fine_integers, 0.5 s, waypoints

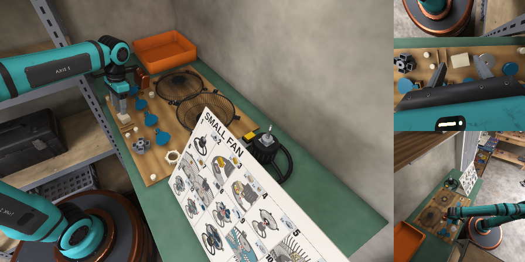R 424 199 81, -25 -5 -97, -19 98 0, 64. Base. Camera 385 -523 637, 31 59 -74, 86 -51 -5
42442,19862,8056,2718,-28731,417,6385,0,0,0

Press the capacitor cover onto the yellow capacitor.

42317,19927,3882,2722,-28727,410,6385,2,16,-1
